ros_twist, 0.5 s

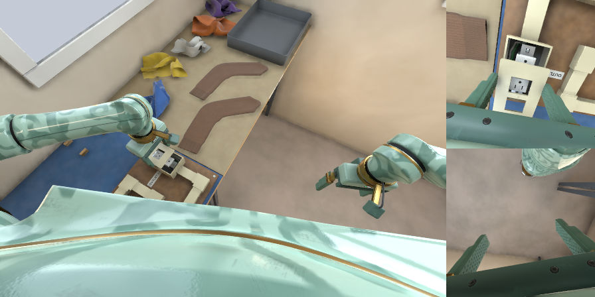R 277 -299 114, -1 0 -100, 0 100 0, 110. L 327 251 83, 0 0 -100, -93 36 0, 73. Base. Camera 92 9 645, 45 6 -89, 14 -99 0

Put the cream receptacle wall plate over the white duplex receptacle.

right_twist: {linear: {x: 0.000, y: 0.000, z: 0.000}, angular: {x: 0.00, y: 0.00, z: 0.00}}
right_gripper: {position: 0.110}
left_twist: {linear: {x: -0.024, y: -0.057, z: -0.010}, angular: {x: -0.02, y: -0.02, z: 0.00}}
left_gripper: {position: 0.063}
cmd_vel: {linear: {x: 0.000, y: 0.000}, angular: {z: 0.000}}
